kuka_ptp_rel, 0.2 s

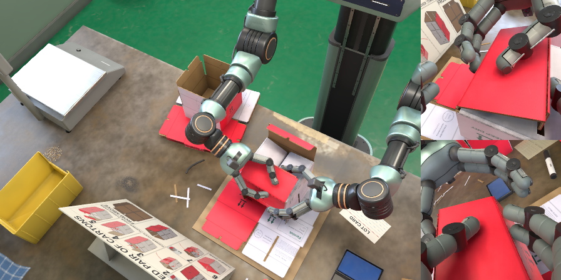R joints 27 -5 67 60 -86 35, 575 13 211, 6 90 -42, 85 -27 -45, 26, tips 0 -20 143, 12 20 145, -12 27 146. L joints 18 2 78 66 -81 15, 565 42 202, 21 -89 -41, -96 -26 7, 105, tips 0 62 145, 12 -60 147, -12 -60 146. Torso joints 893. Base. Camera 943 203 1151, -37 -36 -85, -55 83 -12

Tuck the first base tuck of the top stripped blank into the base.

R: PTP_REL {A1 -0.18, A2 0.11, A3 0.12, A4 -0.04, A5 0.09, A6 0.87}
R: GRIP(44.6)
R: SET_thumb({thumb_x 0.0, thumb_y -4.0, thumb_z 0.8})
R: SET_index({index_x 0.0, index_y 4.4, index_z 0.2})
R: SET_middle({middle_x 0.0, middle_y 5.1, middle_z 1.1})
L: PTP_REL {A1 -0.10, A2 -0.11, A3 0.06, A4 -0.11, A5 0.03, A6 -0.01}
L: GRIP(100.6)
